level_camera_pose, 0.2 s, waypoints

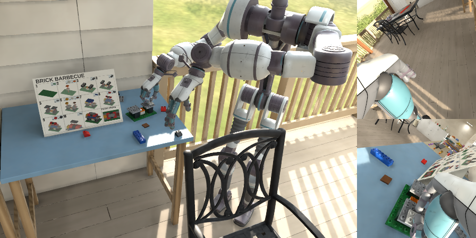R -113 958 1604, -4 100 -4, -79 -5 -62, 0, tips 24 45 133, 27 73 136, 8 55 93. L 47 678 1041, 0 100 0, 54 0 84, 119, tips 21 13 152, 30 -130 154, 6 -130 154. Base. Camera 1803, 4 56 83, 100 -7 0
R472739651496600496421495438000t500500500i500500500m500500500 L512670510500600500554500584119t500500500i500500500m500500500 B500500500

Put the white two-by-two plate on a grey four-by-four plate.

R471735652496600496422495438001t500504500 L512669510500600500554500584119
